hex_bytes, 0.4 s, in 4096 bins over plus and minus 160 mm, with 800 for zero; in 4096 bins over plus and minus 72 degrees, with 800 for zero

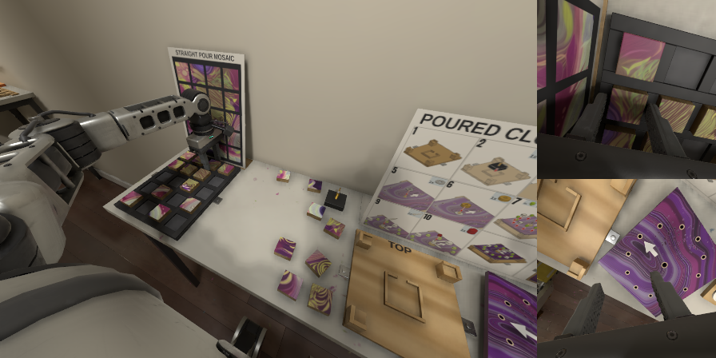R 402 301 13, 0 100 0, 95 0 32, 58. L -200 398 501, 0 100 0, -43 0 -90, 49. Base. Head 25 44. Camera 433, 0 69 72, 100 0 0

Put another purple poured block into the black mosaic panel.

800800800800800800799BC88896F78028018338E8800800800800800
